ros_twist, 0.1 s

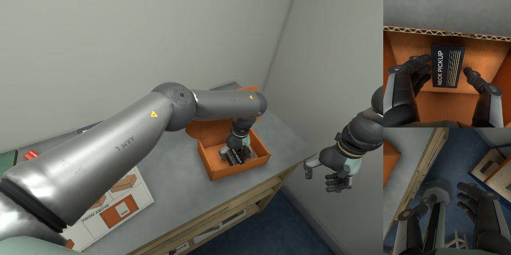R 504 -309 144, -3 0 -100, -17 -99 0, 40, tips 0 -30 145, 23 28 146, 0 28 146, -23 28 146. L 615 -47 24, 0 0 -100, -53 85 0, 68, tips 0 44 145, 23 -42 147, 0 -42 147, -23 -42 147. Base. Camera 134 16 687, 66 16 -73, 24 -97 0

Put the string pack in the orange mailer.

right_twist: {linear: {x: 0.000, y: 0.000, z: 0.000}, angular: {x: 0.00, y: 0.00, z: 0.00}}
right_gripper: {position: 0.040}
right_thumb: {thumb_x: 0.000, thumb_y: 0.000, thumb_z: 0.000}
right_index: {index_x: 0.000, index_y: 0.000, index_z: 0.000}
right_middle: {middle_x: 0.000, middle_y: 0.000, middle_z: 0.000}
right_ring: {ring_x: 0.000, ring_y: 0.000, ring_z: 0.000}
left_twist: {linear: {x: -0.013, y: -0.001, z: 0.208}, angular: {x: 0.00, y: 0.00, z: 0.00}}
left_gripper: {position: 0.069}
left_thumb: {thumb_x: 0.000, thumb_y: 0.010, thumb_z: 0.000}
left_index: {index_x: 0.000, index_y: 0.000, index_z: 0.000}
left_middle: {middle_x: 0.000, middle_y: 0.000, middle_z: 0.000}
left_ring: {ring_x: 0.000, ring_y: 0.000, ring_z: 0.000}
cmd_vel: {linear: {x: 0.000, y: 0.000}, angular: {z: 0.00}}
